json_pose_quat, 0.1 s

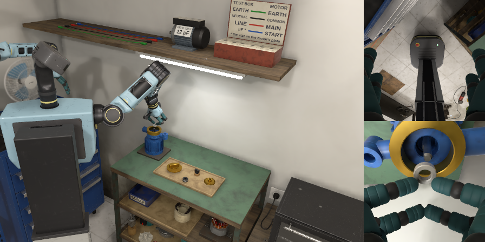R 467 -501 187, 22 -25 -94, 75 66 0, 12, tips 19 -13 109, 19 15 110, -19 7 108, -19 -7 108. L 473 42 416, 0 0 -100, 0 -100 0, 112, tips 19 66 131, 19 -66 131, -19 -66 131, -19 66 131. Base. Camera -1115 -223 1038, 86 -23 -46, -24 -97 4
{"right": {"position": [0.467, -0.501, 0.187], "rotation": [0.152, 0.405, 0.899, -0.069], "gripper": 0.012, "thumb": [0.019, -0.013, 0.109], "index": [0.019, 0.015, 0.110], "middle": [-0.019, 0.007, 0.108], "ring": [-0.019, -0.007, 0.108]}, "left": {"position": [0.473, 0.042, 0.416], "rotation": [0.000, 1.000, 0.000, 0.000], "gripper": 0.112, "thumb": [0.019, 0.066, 0.131], "index": [0.019, -0.066, 0.131], "middle": [-0.019, -0.066, 0.131], "ring": [-0.019, 0.066, 0.131]}, "base": [0.000, 0.000, 0.000]}

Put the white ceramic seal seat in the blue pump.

{"right": {"position": [0.467, -0.499, 0.181], "rotation": [0.152, 0.404, 0.899, -0.068], "gripper": 0.000, "thumb": [0.019, -0.011, 0.108], "index": [0.019, 0.011, 0.107], "middle": [-0.019, 0.005, 0.108], "ring": [-0.019, -0.005, 0.108]}}
